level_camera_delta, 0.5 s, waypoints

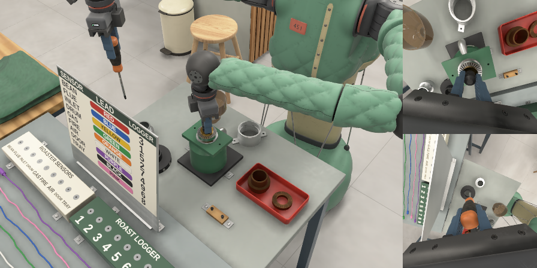R -259 586 867, 0 100 -1, 17 1 99, 29. L -30 825 815, -1 100 0, 24 0 -97, 23. Camera 989, -4 72 69, 100 5 0

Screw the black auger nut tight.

R500500500500500500495 L500500500500502500511
